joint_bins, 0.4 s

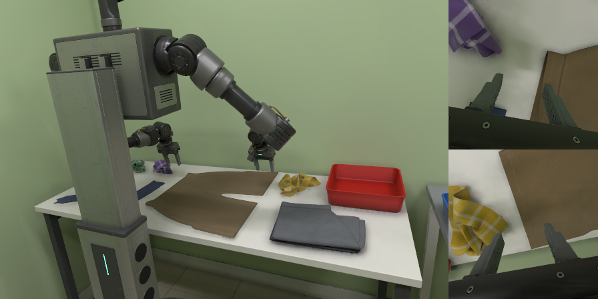R joints 19 42 -32 95 -57 -51 93, 502 -356 105, 38 0 -92, 2 100 0, 60. L joints 9 3 -22 92 4 -84 18, 512 158 93, 30 0 -95, 0 -100 0, 60. Torso joints 931. Base. Camera -801 -767 636, 86 41 -30, 40 -91 -8

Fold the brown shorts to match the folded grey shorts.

161 108 118 70 161 144 78 140 134 135 92 125 145 140 148 138 128 128 128 128
